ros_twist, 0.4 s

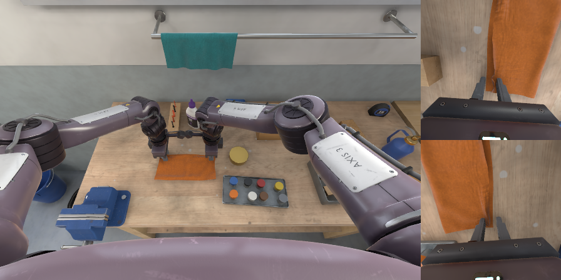R 532 -3 16, 0 0 -100, 100 0 0, 24. L 530 195 15, 0 0 -100, -100 0 0, 24. Base. Head 0 56. Camera 129 2 738, 55 0 -83, 0 -100 0

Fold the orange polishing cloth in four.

right_twist: {linear: {x: 0.040, y: -0.004, z: 0.000}, angular: {x: 0.00, y: 0.00, z: 0.00}}
right_gripper: {position: 0.024}
left_twist: {linear: {x: 0.040, y: 0.014, z: 0.001}, angular: {x: 0.00, y: 0.00, z: 0.00}}
left_gripper: {position: 0.024}
cmd_vel: {linear: {x: 0.000, y: 0.000}, angular: {z: 0.000}}
head: {pan: 0.00, tilt: 0.00}
